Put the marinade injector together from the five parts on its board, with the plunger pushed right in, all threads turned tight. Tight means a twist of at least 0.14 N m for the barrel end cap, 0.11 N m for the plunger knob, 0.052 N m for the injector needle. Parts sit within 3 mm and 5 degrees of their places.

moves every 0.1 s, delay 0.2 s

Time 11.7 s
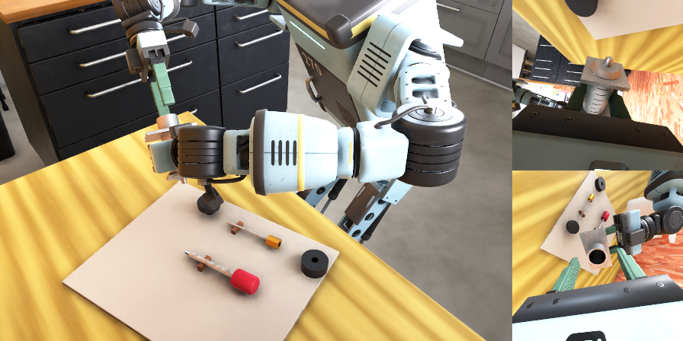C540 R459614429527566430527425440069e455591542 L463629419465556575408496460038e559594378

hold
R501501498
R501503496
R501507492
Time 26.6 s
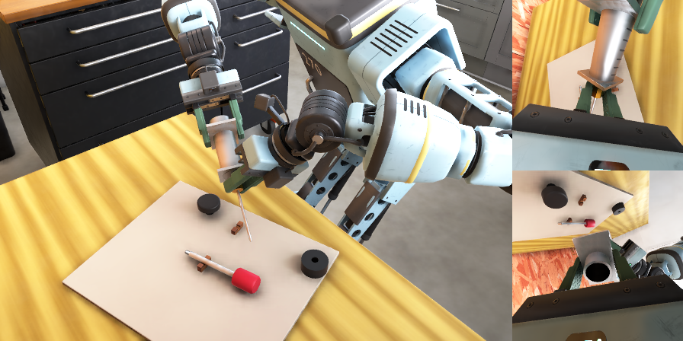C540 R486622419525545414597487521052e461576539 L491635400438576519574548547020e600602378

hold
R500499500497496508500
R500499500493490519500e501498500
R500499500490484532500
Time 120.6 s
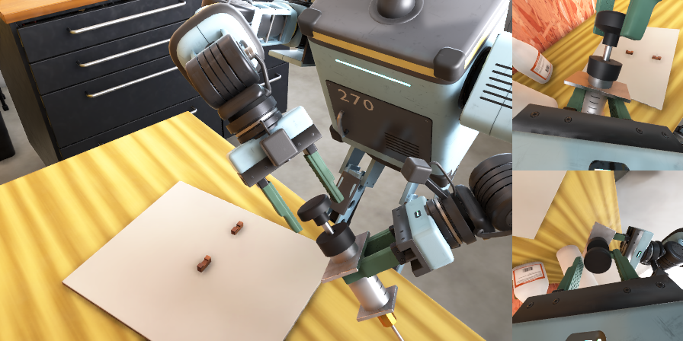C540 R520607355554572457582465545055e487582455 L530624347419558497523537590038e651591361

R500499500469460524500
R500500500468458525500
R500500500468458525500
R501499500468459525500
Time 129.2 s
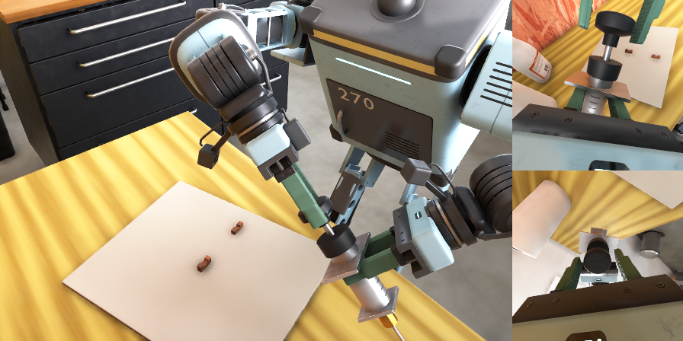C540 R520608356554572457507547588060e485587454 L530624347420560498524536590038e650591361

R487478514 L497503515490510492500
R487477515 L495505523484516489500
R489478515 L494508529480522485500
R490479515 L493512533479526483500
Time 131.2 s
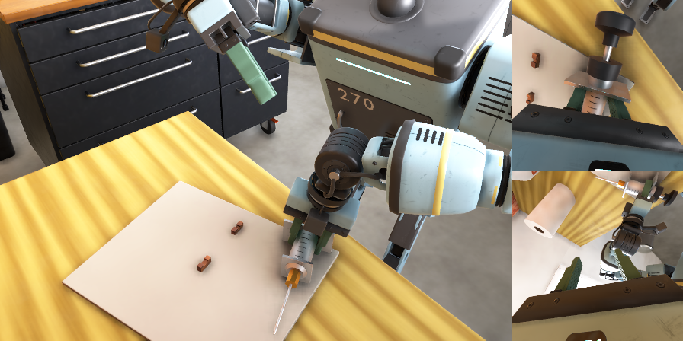C540 R504577376554572457507547588060e476572469 L523658387481598509592520468038e605595358

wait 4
L500499500500500500500
hold
hold
hold
L500500500500500500519
hold
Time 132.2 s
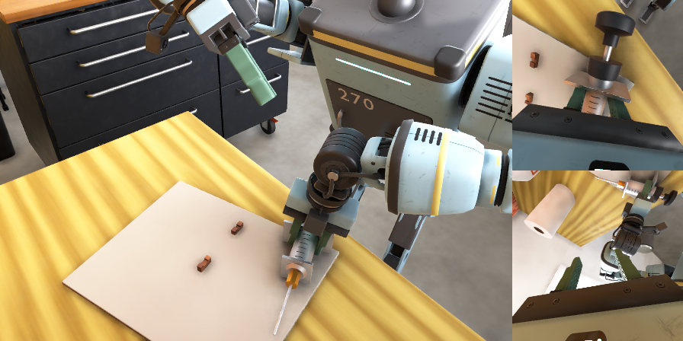C540 R504577376554572457507547588060e476572469 L523659387482598508593520468038e605594358

hold
hold
hold
hold
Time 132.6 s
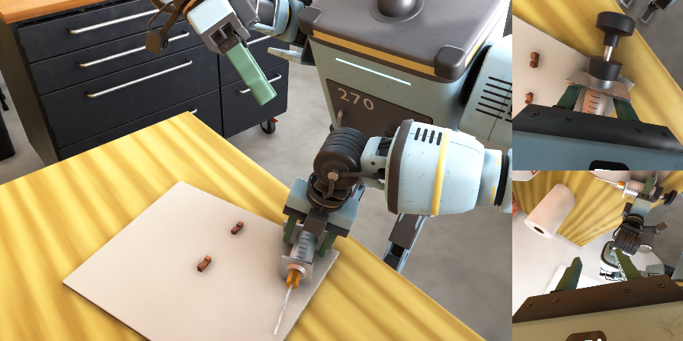C540 R504577376554572457507547588060e476572469 L523659387482598508593520468057e605594358

hold
L500498500
L500494500500500501500
L500486500
L500479500
R500500500 L501473500
L502470501e503488502
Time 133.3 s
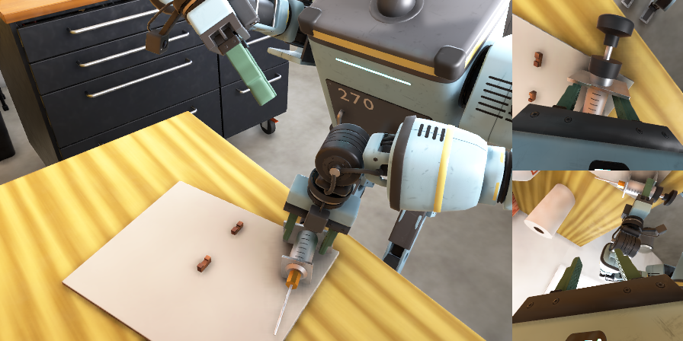C540 R504577376554572457507547588060e476572469 L523656387481598508592521468057e605593358

L503468502e504489502
L505468502
L506470503
L506473503
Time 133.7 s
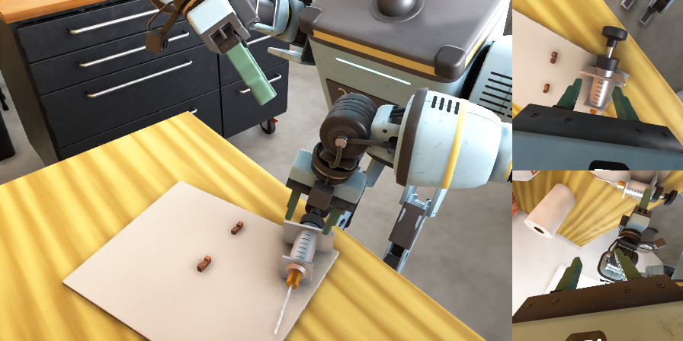C540 R504577376554572457507547588060e476572469 L523643388481598508592521468057e607587359

L504482503
L503490501
L501496500
hold
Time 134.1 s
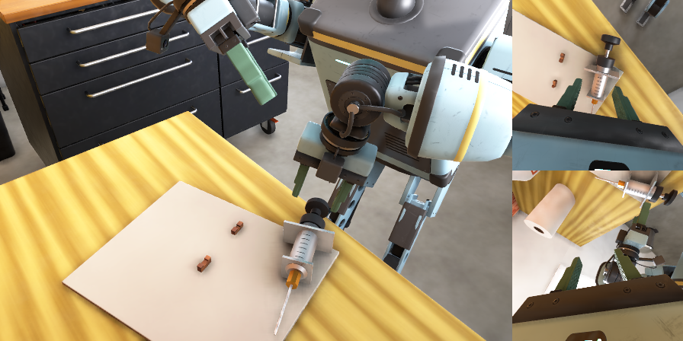C540 R504577376554572457507547588060e476573468 L526631389481598508592521468057e609582360

L500500501
hold
L500500500
hold
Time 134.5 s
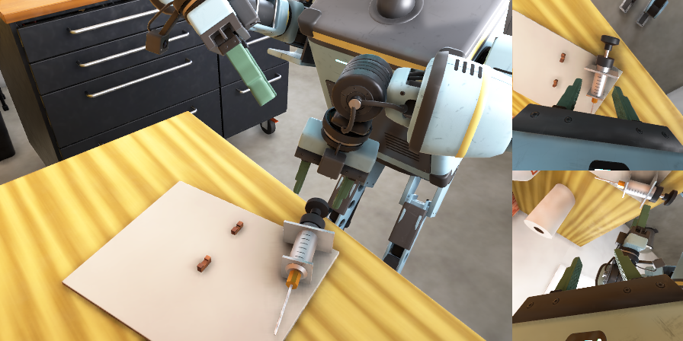C540 R504577376554572457507547588060e476573468 L526630389481598508592520468057e609581360

hold
hold
hold
hold
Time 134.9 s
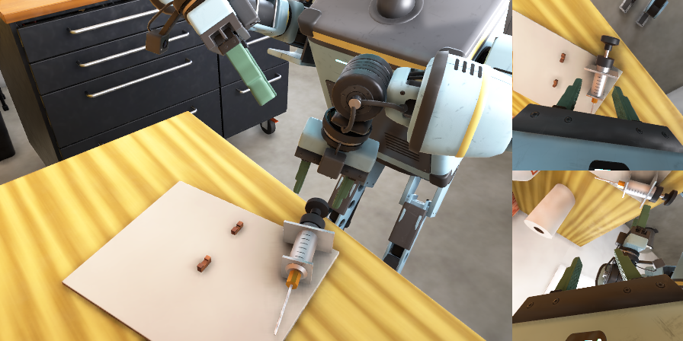C540 R504577376554572457507547588060e476573468 L526630389481598508592520468057e609581360

hold
hold
hold
hold
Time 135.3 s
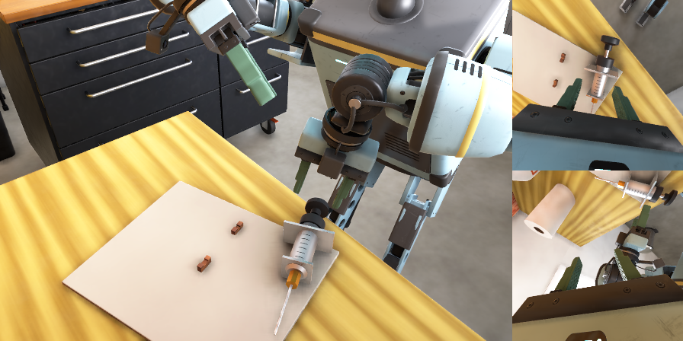C540 R504577376554572457507547588060e476573468 L526630389481598508592520468057e609581360

done
